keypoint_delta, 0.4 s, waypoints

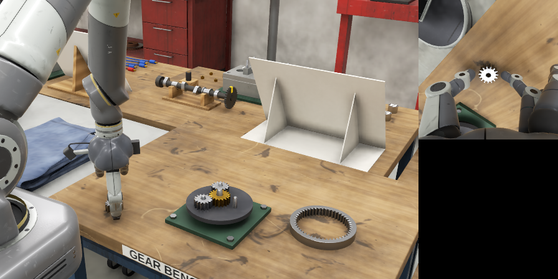R -216 627 1012, 0 100 0, -22 0 98, 56, tips 0 -41 176, 30 125 157, 0 38 178, -30 125 157. Base. Camera 1500, 0 42 91, 100 -1 0

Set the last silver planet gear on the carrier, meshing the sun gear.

R500500500492500533507500467t500517500i500500500m500486500r500500500 B500500500
